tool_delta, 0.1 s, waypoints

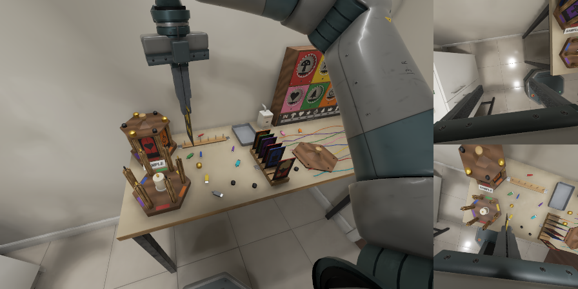R -84 207 374, 1 100 -1, 91 0 41, 1. L -625 232 157, 0 100 0, 96 0 28, 128. Base. Head -16 42. Camera 527, 0 67 74, 100 0 0

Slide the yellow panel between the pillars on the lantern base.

R516463500500501474499 L500500500500500500500 B500500500 E502500
